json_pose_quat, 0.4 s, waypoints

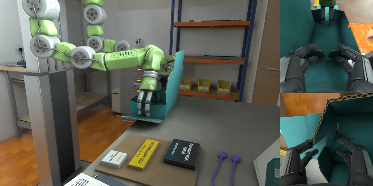R 538 -140 879, 3 -34 -94, 0 94 -34, 48, tips 19 -30 146, 18 34 147, -18 35 147, -18 -31 146. L 535 109 911, 1 -82 -57, -100 -1 0, 54, tips 19 37 147, 18 -33 146, -18 -32 146, -18 34 146. Base. Camera 806 -889 1189, -36 90 -27, 93 37 1
{"right": {"position": [0.538, -0.140, 0.879], "rotation": [0.013, -0.001, 0.985, -0.172], "gripper": 0.048, "thumb": [0.019, -0.030, 0.146], "index": [0.018, 0.034, 0.147], "middle": [-0.018, 0.035, 0.147], "ring": [-0.018, -0.031, 0.146]}, "left": {"position": [0.535, 0.109, 0.911], "rotation": [0.324, 0.629, -0.626, 0.329], "gripper": 0.054, "thumb": [0.019, 0.037, 0.147], "index": [0.018, -0.033, 0.146], "middle": [-0.018, -0.032, 0.146], "ring": [-0.018, 0.034, 0.146]}, "base": [0.000, 0.000, 0.000]}

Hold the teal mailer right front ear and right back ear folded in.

{"right": {"position": [0.538, -0.135, 0.875], "rotation": [0.012, 0.001, 0.985, -0.173], "gripper": 0.043, "thumb": [0.019, -0.023, 0.146], "index": [0.018, 0.035, 0.146], "middle": [-0.018, 0.034, 0.146], "ring": [-0.018, -0.025, 0.146]}, "left": {"position": [0.535, 0.109, 0.907], "rotation": [0.327, 0.630, -0.624, 0.328], "gripper": 0.057, "thumb": [0.018, 0.036, 0.147], "index": [0.018, -0.036, 0.146], "middle": [-0.018, -0.036, 0.147], "ring": [-0.018, 0.037, 0.147]}, "base": [0.000, 0.000, -0.001]}
